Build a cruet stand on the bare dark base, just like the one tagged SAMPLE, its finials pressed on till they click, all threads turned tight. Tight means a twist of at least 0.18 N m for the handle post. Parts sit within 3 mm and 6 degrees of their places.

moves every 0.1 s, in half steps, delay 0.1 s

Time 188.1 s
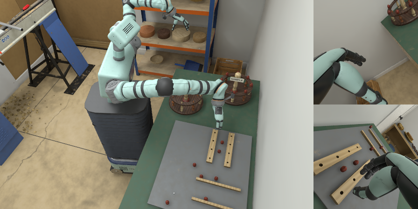C549 R563761427499600501483501401028t513519605i520560606m505559605e497699439 L522719606500600500401500510081t513510603i518411604m503410605e435686645

R520554455499508498500e522582506
R506544474
R500520489
R497502499499500498500
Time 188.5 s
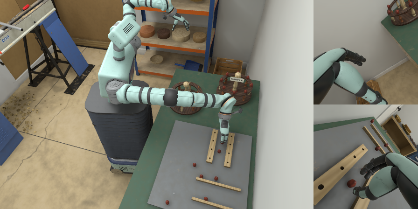C549 R567772418499600501477501403028t513519605i520560606m505559605e499711439 L522719605500600500401500510081t513510603i518411604m503410605e435686645

R498496501
hold
hold
R495512498499500498500
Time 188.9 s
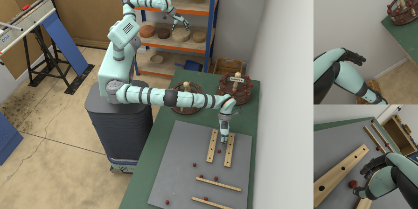C549 R568772418499600501477500403028t513519605i520560606m505559605e499711439 L522719606500600500401500510081t513510603i518411604m503410605e435686645

R495528498497500499500
R495532498
R497530499
R497518499
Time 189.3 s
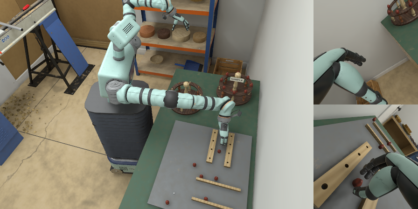C549 R567778418500600499477499403028t513519605i520560606m505559605e500715440 L522719606500600500401500510081t513510603i518411604m503410605e435686645

hold
hold
Rt500504500i500496500m500498501
Rt500506500i500494500m500496501
